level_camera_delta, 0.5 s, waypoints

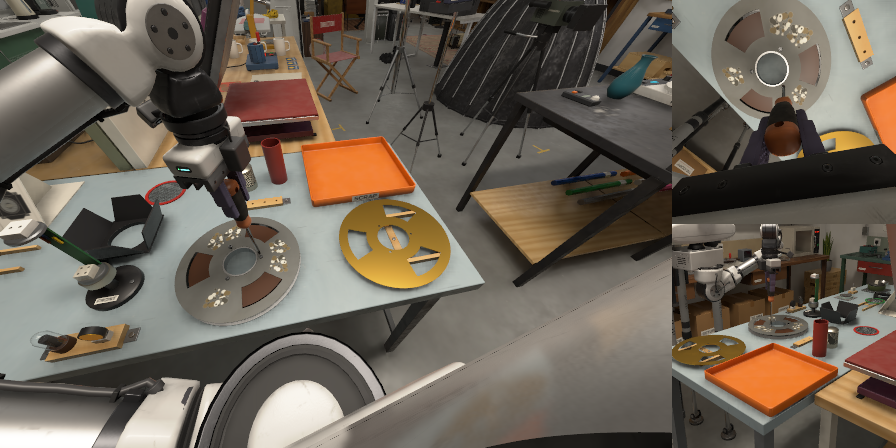R -168 263 274, 0 100 1, 16 -1 99, 31. Base. Camera 454, 0 76 65, 100 0 0

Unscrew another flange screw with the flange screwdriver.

R499500499500629501490 B500500500
